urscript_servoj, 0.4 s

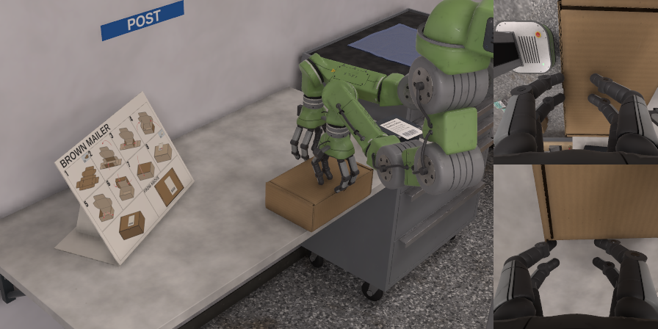R joints -9 37 14 40 146 113 62, 628 -94 75, -4 5 -100, 0 100 5, 56, tips 19 -36 147, 18 36 147, -18 36 147, -18 -36 146. L joints -26 -14 64 52 136 126 -20, 460 15 97, 0 -1 -100, 100 -2 0, 38, tips 19 29 146, 18 -25 145, -18 -25 145, -18 29 146. Torso joints 833. Base. Camera -536 1404 1161, 59 -62 -51, -73 -69 0
servoj([-0.1615, 0.6543, 0.2357, 0.7006, 2.5485, 1.9777, 1.0847]) # right
rq_move(141) # right
set_thumb([0.019, -0.036, 0.147]) # right
set_index([0.018, 0.036, 0.147]) # right
set_middle([-0.018, 0.036, 0.147]) # right
set_ring([-0.018, -0.036, 0.146]) # right
servoj([-0.4482, -0.2454, 1.1141, 0.9019, 2.3706, 2.1976, -0.3465]) # left
rq_move(178) # left
set_thumb([0.019, 0.029, 0.146]) # left
set_index([0.018, -0.025, 0.145]) # left
set_middle([-0.018, -0.025, 0.145]) # left
set_ring([-0.018, 0.029, 0.146]) # left
set_torso([0.833])
set_base([0.000, 0.000, 0.0000])

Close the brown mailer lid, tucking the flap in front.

servoj([-0.1608, 0.6630, 0.2291, 0.6931, 2.5521, 1.9720, 1.0867]) # right
rq_move(140) # right
set_thumb([0.019, -0.036, 0.146]) # right
set_index([0.018, 0.036, 0.146]) # right
set_middle([-0.018, 0.035, 0.147]) # right
servoj([-0.4479, -0.2358, 1.0983, 0.8967, 2.3788, 2.1847, -0.3388]) # left
rq_move(130) # left
set_thumb([0.019, 0.040, 0.147]) # left
set_index([0.018, -0.038, 0.146]) # left
set_middle([-0.018, -0.038, 0.147]) # left
set_ring([-0.018, 0.043, 0.147]) # left
